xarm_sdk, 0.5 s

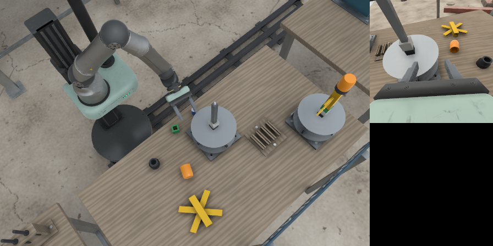R 452 267 869, 84 -15 -52, -17 -98 -1, 66. Base. Camera 958 -67 2178, -34 21 -92, 64 76 -7
arm.set_servo_cartesian([452.4, 266.9, 868.8, -179.3, -58.4, -10.6])
arm.set_gripper_position(513)
base.move(0.0, 0.0, 0.0)

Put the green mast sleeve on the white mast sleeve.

arm.set_servo_cartesian([404.9, 214.7, 785.5, -180.1, -52.6, -21.2])
